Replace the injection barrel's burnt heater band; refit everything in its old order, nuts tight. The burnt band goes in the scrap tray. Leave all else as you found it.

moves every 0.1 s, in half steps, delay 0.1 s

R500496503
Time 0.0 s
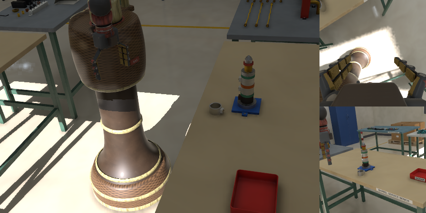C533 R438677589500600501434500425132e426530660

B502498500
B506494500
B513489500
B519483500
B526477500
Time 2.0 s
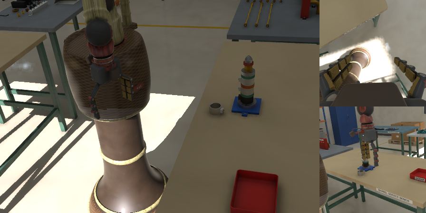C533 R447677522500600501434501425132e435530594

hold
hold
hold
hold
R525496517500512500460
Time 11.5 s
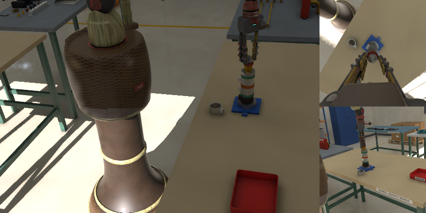C533 R579683611499600500595500531040e500545630

R497496500498620499500
R496496499498620499500
R496496499501620498500
R496496499501620498500
R496496499500620500500
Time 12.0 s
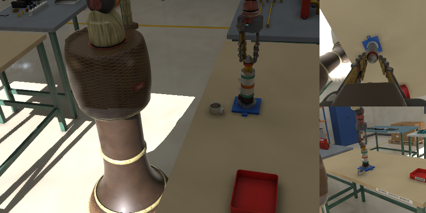C533 R579683611500600500574500433040e500545630

R497496500500620500500
R497496500500620500500
R497498500501620498500
R497496500501620498500
R496496499500620500500
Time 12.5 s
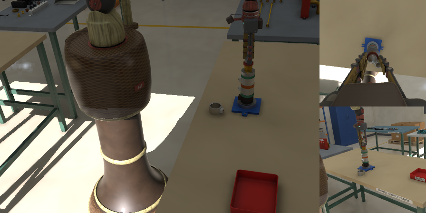C533 R579683611500600500479500402040e500545630

R496496499500618500500
R497498500500618500500
R497496500501620498500
R497496500501620498500
R496496499501620498500
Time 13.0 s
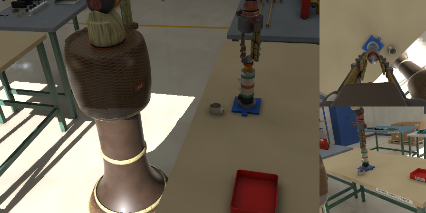C533 R579683611500600500405500470040e500545630

R494496501500620500500
R494496501500620500500
R497496500500620500500
R497496500501620498500
R497496500501618498480
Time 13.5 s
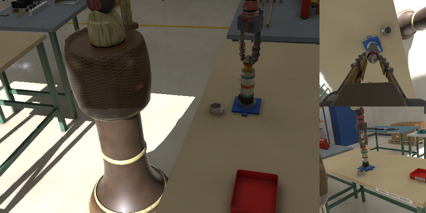C533 R579683611500600500426500567040e500545630

R496496499500618500500
R496496499500612500500
R497496500500574500500
hold
R497496500500506500500
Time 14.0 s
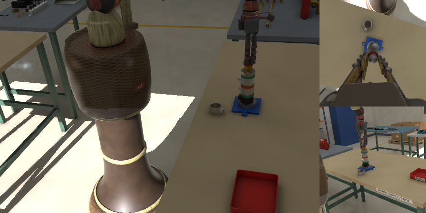C533 R578683611500600500501500600031e500545630

hold
hold
hold
hold
R498496499498452499500
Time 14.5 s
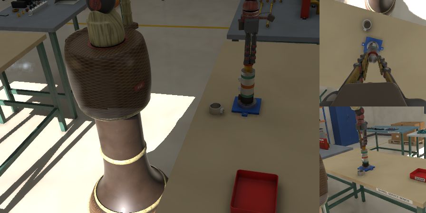C533 R578683611500600500502500600030e500545630

R498496499498406499500
R498496499498382499500
R497496498500380500500
R497496498500380500500
R497496498500380500500
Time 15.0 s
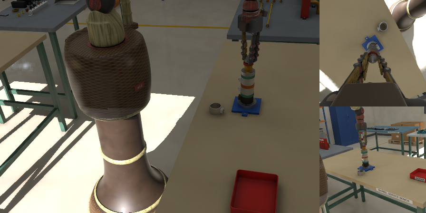C533 R578683612500600500428500569030e500545630

R497496498500380500500
R498496499500378500500
R498496499500378500500
R498496499500380500500
R498496499500380500500
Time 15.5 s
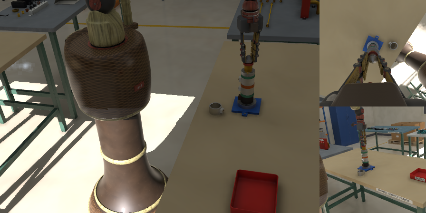C533 R578683612500600500404500473030e500545630

R498496499498380499500
R498496499498380499500
R498496499500380500500
R498496499500378500500
R498496499500378500500
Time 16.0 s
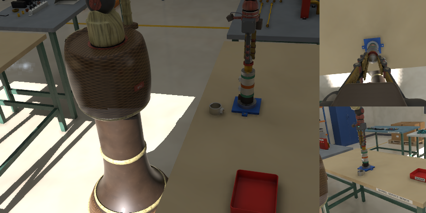C533 R578683612499600500475500403030e500545630

R498496499498380499500
R498496499498380499500
R498496499498380499500
R498496499498380499500
R498496499500380500500
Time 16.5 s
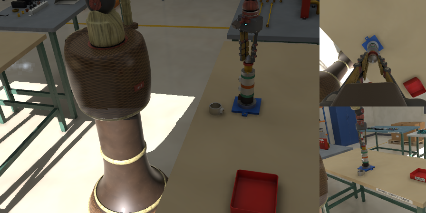C533 R578683611499600500571500430030e500545630

R498496499500378500500
R498496499500378500500
R498496499500380500500
R498496499500380500500
R498496499500380500500
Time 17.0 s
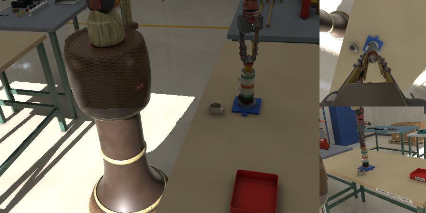C533 R578683611499600500597500526030e500545630

R497496500500380500500
R497496500498386499510
R497496500498424499500
R498496499500474500500
R498496499500538500500
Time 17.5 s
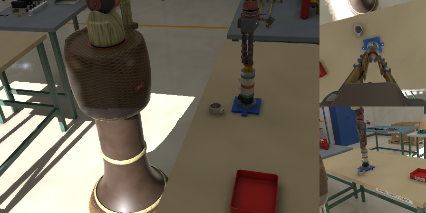C533 R578683611500600500544500590030e500545631

R498496499500588500500
R496496499500614500500
R494496501501620498500
R494496501500620497500
R494496501500620500500
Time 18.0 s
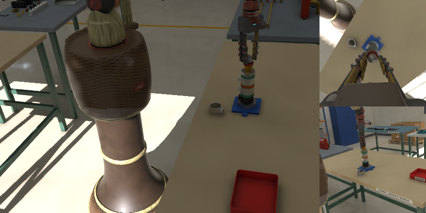C533 R579683611500600500595500531040e500545630

R497496500500620500500
R497498500500620500500
R497498500500620500500
R496496499500620500500
R496494499500620500500
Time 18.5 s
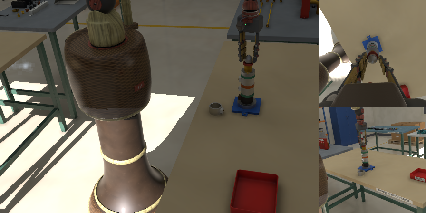C533 R579683611500600500574500433040e500545631

R496496499501620498500
R497496500501620498500
R497496500500618500500
R497496500500618500500
R497498500500620500500
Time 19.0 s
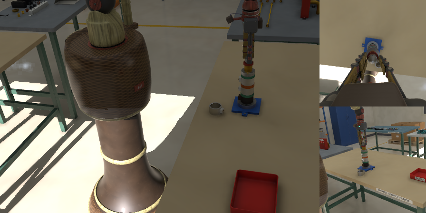C533 R579683611500600500479500402040e499545631

R496496499501620498500
R496496499501620498500
R496496499500620500500
R497496500500620500500
R497496500500620500500
